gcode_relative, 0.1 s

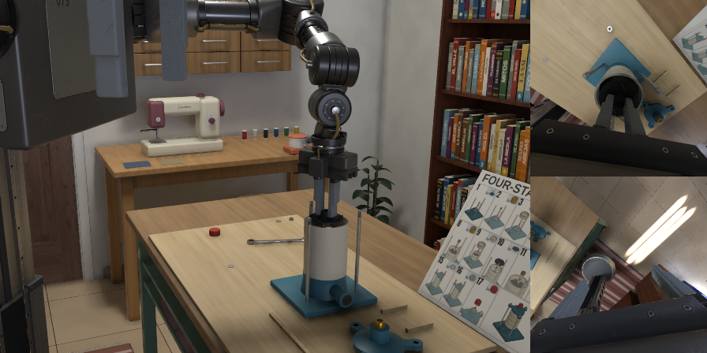R 425 -435 537, 0 0 -100, 0 -100 0, 110. L 494 258 206, 0 0 -100, 91 -41 0, 19. Base. Camera 622 -880 579, -21 94 -26, 98 22 0

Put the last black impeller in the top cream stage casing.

T2 G91 G1 X0.1 Y0.1 Z-3.6 A0.0 B0.1 C-0.3 S17.2
